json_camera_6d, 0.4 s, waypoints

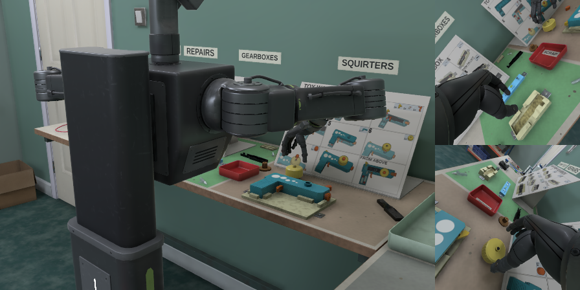R 244 34 1422, 1 96 29, -61 -23 76, 71, tips 12 -3 105, 18 81 106, 4 81 105, -11 82 102, -23 79 90. L -127 -51 1512, 0 96 29, -84 16 -52, 13, tips 13 -21 104, 13 -58 105, 6 -36 62, -9 -33 55, -18 -33 50. Base. Camera 1323, -1 -96 -29
{"right": {"position": [0.244, 0.034, 1.422], "rotation": [-0.789, 0.183, -0.586, -0.614, -0.227, 0.756], "gripper": 0.071, "thumb": [0.012, -0.003, 0.105], "index": [0.018, 0.081, 0.106], "middle": [0.004, 0.081, 0.105], "ring": [-0.011, 0.082, 0.102], "little": [-0.023, 0.079, 0.090]}, "left": {"position": [-0.127, -0.051, 1.512], "rotation": [0.547, 0.240, -0.802, -0.837, 0.158, -0.524], "gripper": 0.013, "thumb": [0.013, -0.021, 0.104], "index": [0.013, -0.058, 0.105], "middle": [0.006, -0.036, 0.062], "ring": [-0.009, -0.033, 0.055], "little": [-0.018, -0.033, 0.050]}, "base": [0.000, 0.000, 0.000]}

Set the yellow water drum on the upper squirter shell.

{"right": {"position": [0.245, 0.082, 1.438], "rotation": [-0.788, 0.180, -0.588, -0.615, -0.219, 0.757], "gripper": 0.071, "thumb": [0.013, -0.003, 0.105], "index": [0.018, 0.081, 0.106], "middle": [0.004, 0.081, 0.105], "ring": [-0.011, 0.082, 0.102], "little": [-0.023, 0.082, 0.089]}, "left": {"position": [-0.127, -0.050, 1.512], "rotation": [0.547, 0.240, -0.802, -0.837, 0.158, -0.524], "gripper": 0.013, "thumb": [0.013, -0.021, 0.104], "index": [0.013, -0.058, 0.105], "middle": [0.005, -0.036, 0.062], "ring": [-0.009, -0.034, 0.055], "little": [-0.018, -0.033, 0.050]}, "base": [0.000, 0.000, 0.000]}
